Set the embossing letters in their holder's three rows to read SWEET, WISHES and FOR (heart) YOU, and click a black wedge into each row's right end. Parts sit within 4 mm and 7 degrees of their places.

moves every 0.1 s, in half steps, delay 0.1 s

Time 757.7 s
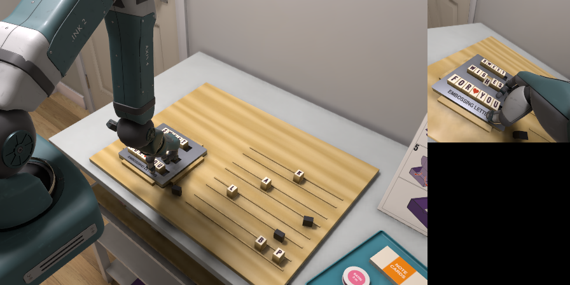C543 R460695439477597506569511572021t515522624i516573625m507544574e458554418

hold
hold
hold
Ri500502501
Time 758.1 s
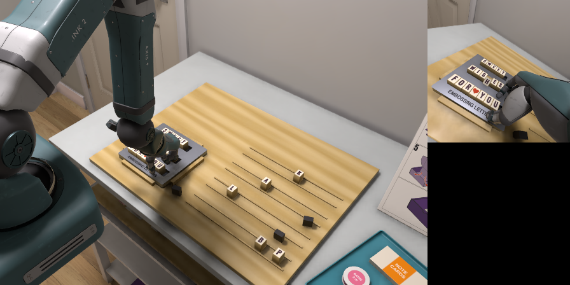C543 R460695439477597507569511572021t515522625i515573624m507544574e458554418

Ri500501501
hold
R499490501
R499470501i500501501
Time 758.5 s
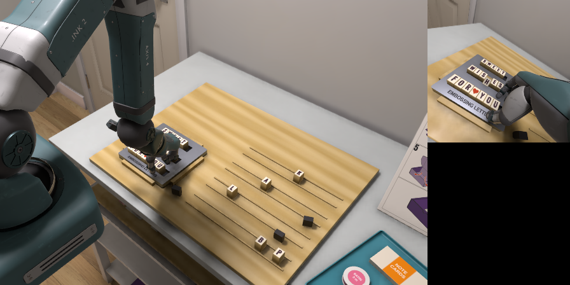C543 R460695439477597507569511572021t515522625i515573625m507544574e458553418

R498460504500500500500i500499500
R498468507i500498500
R499482525504498499500
R499492550509496498500i500498500
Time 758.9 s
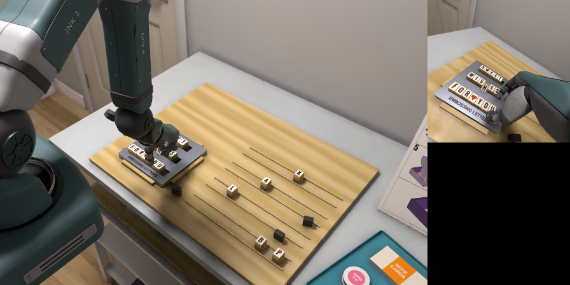C543 R460688442477597508568510572021t515522625i515572626m507544574e455547415

R497498562511496498500
R496506561510496499500
R497510547507498499500
R499510523
